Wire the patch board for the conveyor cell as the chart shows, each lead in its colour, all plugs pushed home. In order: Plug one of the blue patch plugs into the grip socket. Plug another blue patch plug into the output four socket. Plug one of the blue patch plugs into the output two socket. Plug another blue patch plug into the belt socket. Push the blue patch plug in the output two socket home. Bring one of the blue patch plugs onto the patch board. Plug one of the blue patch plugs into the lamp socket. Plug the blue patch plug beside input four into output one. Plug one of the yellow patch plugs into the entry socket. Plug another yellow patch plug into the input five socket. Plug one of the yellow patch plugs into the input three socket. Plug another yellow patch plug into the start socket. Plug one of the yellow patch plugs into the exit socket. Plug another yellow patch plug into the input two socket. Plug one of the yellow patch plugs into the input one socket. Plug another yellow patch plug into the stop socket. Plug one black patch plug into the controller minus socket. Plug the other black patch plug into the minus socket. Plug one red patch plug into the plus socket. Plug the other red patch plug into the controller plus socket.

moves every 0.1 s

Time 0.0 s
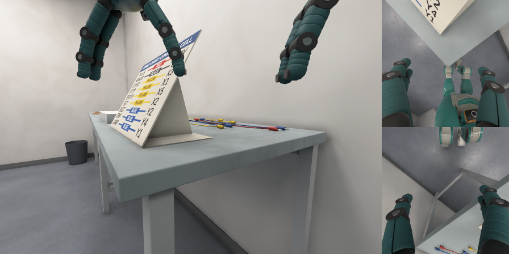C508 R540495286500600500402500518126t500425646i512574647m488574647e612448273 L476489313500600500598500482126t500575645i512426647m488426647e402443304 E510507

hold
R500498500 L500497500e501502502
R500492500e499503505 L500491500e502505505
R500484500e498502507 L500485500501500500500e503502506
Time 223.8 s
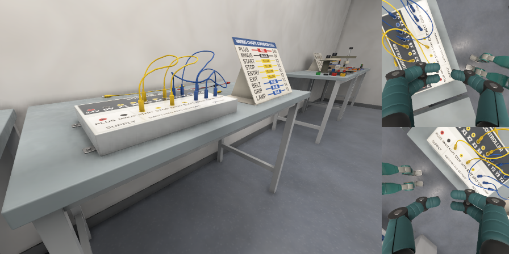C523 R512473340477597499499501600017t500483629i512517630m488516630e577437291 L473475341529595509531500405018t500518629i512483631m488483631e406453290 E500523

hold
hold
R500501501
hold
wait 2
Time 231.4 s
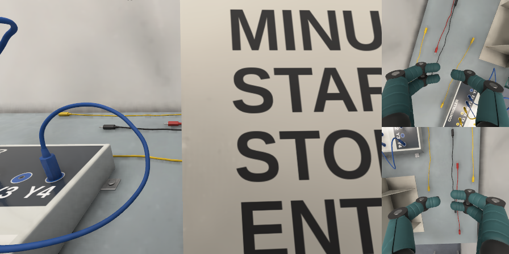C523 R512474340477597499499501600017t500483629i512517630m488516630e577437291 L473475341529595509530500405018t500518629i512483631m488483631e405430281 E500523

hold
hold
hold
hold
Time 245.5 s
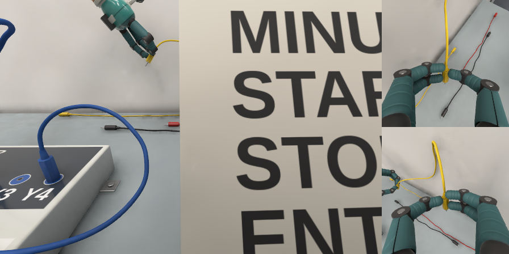C523 R534469378458561567585500553005t500487630i512508630m488512631e600432277 L470499374556575535554500416006t500513630i512492631m488489632e401454288 E500523

R499500506 L498496503
hold
hold
R500501500
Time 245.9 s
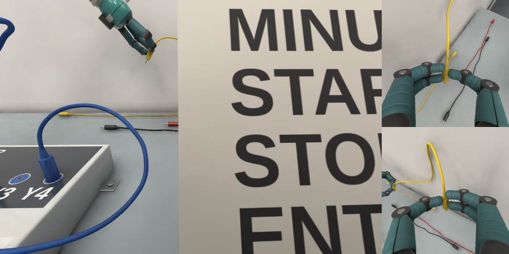C523 R534468380460560569586500551005t500487630i512508630m488512631e599431278 L470498375558573536553500415006t500513630i512492631m488489632e400455287 E500523

hold
R500501500 L500501500
R500501500 L499501500
hold
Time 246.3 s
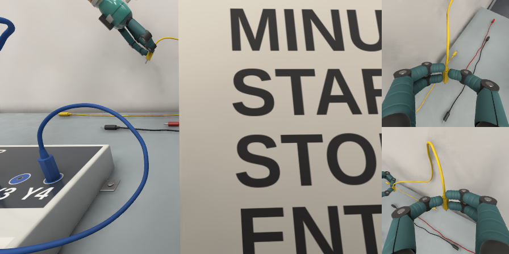C523 R534469380460560569586500551005t500487630i512508630m488512631e599431278 L469498375558573536553500415006t500513630i512492631m488489632e400455287 E500523

hold
hold
hold
B498502499
B497504498
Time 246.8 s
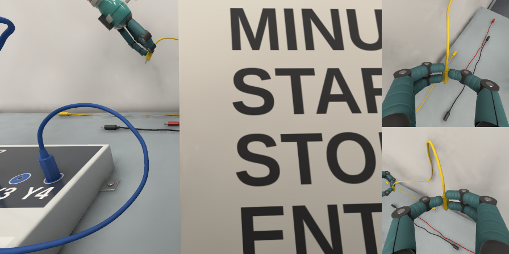C523 R534469380460560569586500551005t500487630i512508630m488512631e599431278 L469498375558573536553500415006t500513630i512492631m488489632e400455287 E500523

B495506497
B493509497
L500500499 B492511496
B491512495
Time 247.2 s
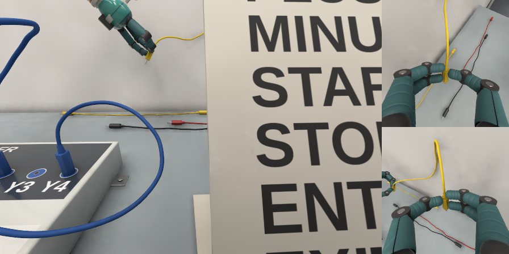C523 R534469380460560569586500551005t500487630i512508630m488512631e600431279 L469498375558573536553500415006t500513630i512492631m488489632e400455288 E500523

B489514494
B488516493
B486518492
B485520491
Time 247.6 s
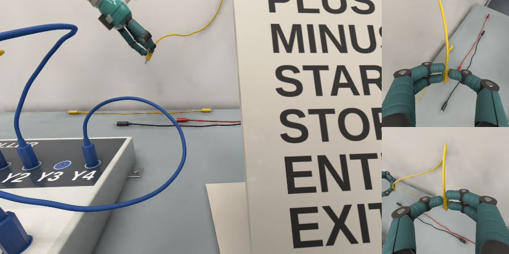C523 R534469380460560569586500551005t500487630i512508630m488512631e600431279 L469498375558573536553500415006t500513630i512492631m488489632e400455288 E500523

B483522490
B482524490
B481525489
B480527488
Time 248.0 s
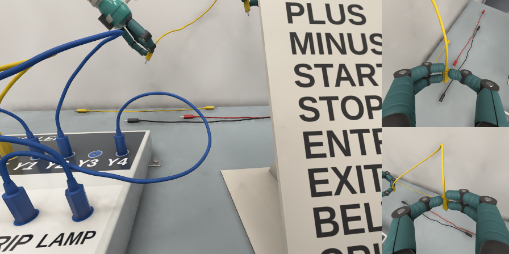C523 R534469380460560569586500551005t500487630i512508630m488512631e600431280 L469498375558573536553500415006t500513630i512492631m488489632e401455288 E500523

B478528488
B477530487
B477531487
B476532486
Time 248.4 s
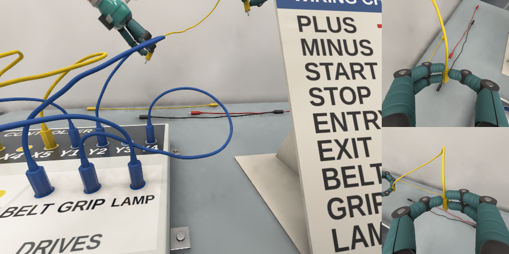C523 R534469380460560569586500551005t500487630i512508630m488512631e600431280 L469498375558573536553500415006t500513630i512492631m488489632e401455288 E500523

B475534485
B473535485
B473536485
B472537484
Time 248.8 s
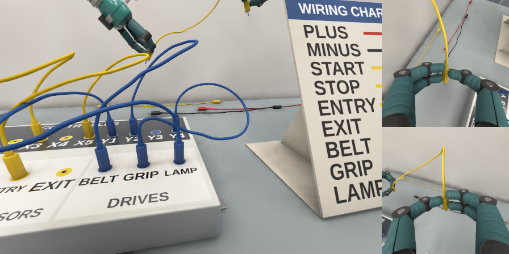C523 R534469380460560569586500551005t500487630i512508630m488512631e601431280 L469498375558573536553500415006t500513630i512492631m488489632e401455288 E500523

B472537483
B471538484
B471539484
B471539483
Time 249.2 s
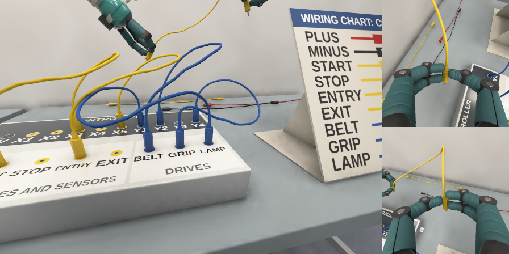C523 R534469380460560569586500551005t500487630i512508630m488512631e601431280 L469498375558573536553500415006t500513630i512492631m488489632e401455288 E500523

R499500500 B470540482
B470540483
B470540483
B470540483
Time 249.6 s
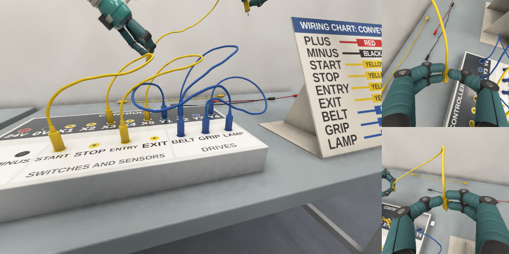C523 R534469380460560569586500551005t500487630i512508630m488512631e601431281 L469498375558573536553500415006t500513630i512492631m488489632e401455288 E500523

B470540482
B470540483
B470540483
B470539483
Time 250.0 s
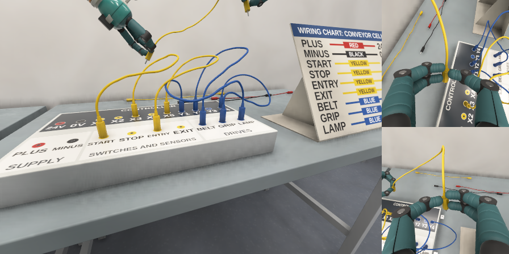C523 R534469380460560569586500551005t500487630i512508630m488512631e601431280 L469498375558573536553500415006t500513630i512492631m488489632e401455288 E500523

B471538483
B472538484
B472538484
B472537484
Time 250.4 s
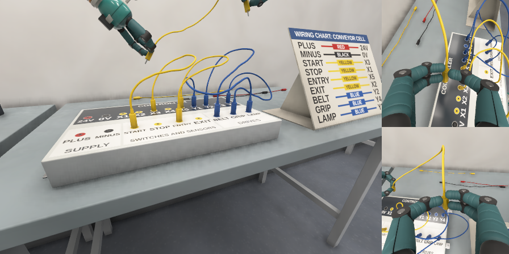C523 R534469380460560569586500551005t500487630i512508630m488512631e601431280 L469498375558573536553500415006t500513630i512492631m488489632e401455288 E500523

B473535485
B474534485
B475533485
B476532486
